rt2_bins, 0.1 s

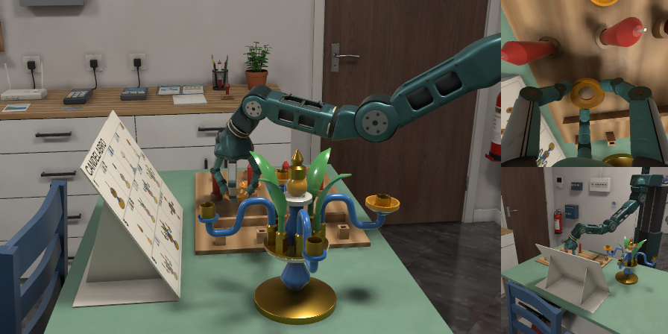R 694 -10 60, 0 -1 -100, -97 25 -1, 49, tips 0 -29 152, 31 18 152, -29 17 152. Base. Camera 212 1203 571, 32 -89 -32, -94 -34 -1

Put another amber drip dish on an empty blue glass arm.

0 129 134 143 127 128 130 195 128 128 128 128 128 128 128 128 128 128 128 128
